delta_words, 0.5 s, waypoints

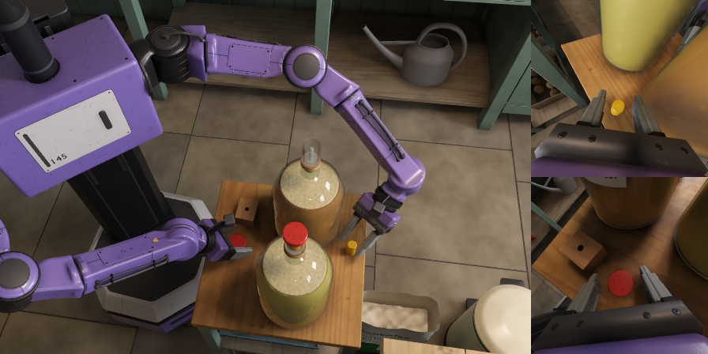R -121 1152 506, 52 79 33, 53 0 -85, 69. L 162 1114 476, -55 68 -48, -66 0 75, 47. Base. Camera 1172, -4 86 51, 100 4 0

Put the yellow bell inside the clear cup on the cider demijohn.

R near 1 close 36 L right 1 up 3 close 28
